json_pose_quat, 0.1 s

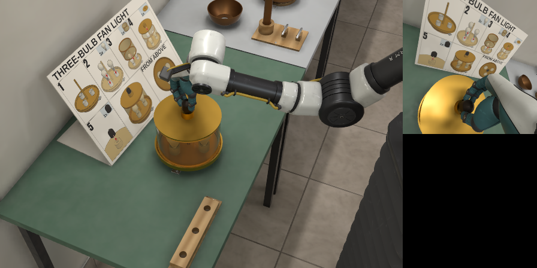R 556 -343 186, -9 15 -99, 57 -81 -17, 19, tips 14 27 124, 24 61 125, 7 62 125, -10 42 56, -22 42 51. Base. Camera 510 588 1115, 1 -66 -75, -100 0 -1
{"arm": {"position": [0.556, -0.343, 0.186], "rotation": [0.083, -0.950, -0.301, 0.021], "gripper": 0.019, "thumb": [0.014, 0.027, 0.124], "index": [0.024, 0.061, 0.125], "middle": [0.007, 0.062, 0.125], "ring": [-0.010, 0.042, 0.056], "little": [-0.022, 0.042, 0.051]}, "base": [0.000, 0.000, 0.000]}

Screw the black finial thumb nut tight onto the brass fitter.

{"arm": {"position": [0.556, -0.344, 0.186], "rotation": [0.088, -0.995, -0.040, 0.003], "gripper": 0.005, "thumb": [0.018, 0.055, 0.114], "index": [0.022, 0.051, 0.122], "middle": [0.006, 0.049, 0.119], "ring": [-0.010, 0.043, 0.056], "little": [-0.021, 0.041, 0.051]}}
